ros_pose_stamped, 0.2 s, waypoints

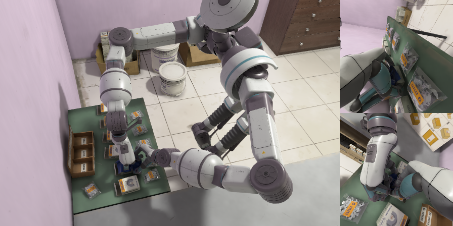R 646 224 850, -2 -31 -95, 5 95 -31, 0, tips 21 49 154, 31 64 155, 5 63 154. L 624 232 821, 71 -3 -70, 4 100 0, 41, tips 24 -16 148, 23 -98 145, 9 -56 78. Base. Camera 724 993 2036, -23 -63 -74, -95 31 3
right_pose: {position: {x: 0.6463, y: 0.2236, z: 0.8505}, orientation: {x: -0.026, y: -0.988, z: 0.155, w: 0.007}}
right_gripper: {position: 0.0000}
right_thumb: {thumb_x: 0.0205, thumb_y: 0.0486, thumb_z: 0.1543}
right_index: {index_x: 0.0308, index_y: 0.0640, index_z: 0.1554}
right_middle: {middle_x: 0.0055, middle_y: 0.0629, middle_z: 0.1544}
left_pose: {position: {x: 0.6245, y: 0.2320, z: 0.8211}, orientation: {x: 0.019, y: 0.922, z: -0.007, w: 0.388}}
left_gripper: {position: 0.0406}
left_thumb: {thumb_x: 0.0236, thumb_y: -0.0161, thumb_z: 0.1482}
left_index: {index_x: 0.0233, index_y: -0.0980, index_z: 0.1450}
left_middle: {middle_x: 0.0089, middle_y: -0.0561, middle_z: 0.0784}
base: {forward: 0.0000, left: 0.0000, turn_left: 0.000}

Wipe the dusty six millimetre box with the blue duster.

right_pose: {position: {x: 0.6420, y: 0.2008, z: 0.8465}, orientation: {x: -0.024, y: -0.987, z: 0.157, w: 0.008}}
right_thumb: {thumb_x: 0.0232, thumb_y: 0.0671, thumb_z: 0.1482}
right_index: {index_x: 0.0294, index_y: 0.0518, index_z: 0.1512}
right_middle: {middle_x: 0.0062, middle_y: 0.0583, middle_z: 0.1523}
left_pose: {position: {x: 0.6243, y: 0.2322, z: 0.8224}, orientation: {x: 0.020, y: 0.922, z: -0.006, w: 0.387}}
left_gripper: {position: 0.0255}
left_thumb: {thumb_x: 0.0227, thumb_y: -0.0281, thumb_z: 0.1476}
left_index: {index_x: 0.0241, index_y: -0.0872, index_z: 0.1430}
left_middle: {middle_x: 0.0089, middle_y: -0.0561, middle_z: 0.0783}
